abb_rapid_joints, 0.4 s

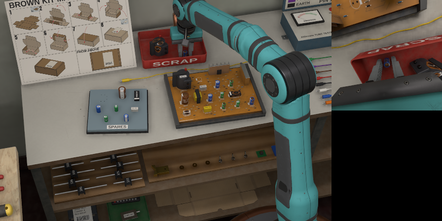R joints -20 15 95 0 70 20, 752 246 828, 0 0 -100, 0 100 0, 26. Camera -687 559 2287, 62 -10 -77, -16 -99 1
MoveAbsJ [-19.6,15.3,94.9,0.0,69.8,19.6], vmax, fine, tool0;
g_MoveTo 26.3;

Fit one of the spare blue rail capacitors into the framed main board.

MoveAbsJ [-19.6,15.1,94.4,0.0,70.3,19.8], vmax, fine, tool0;
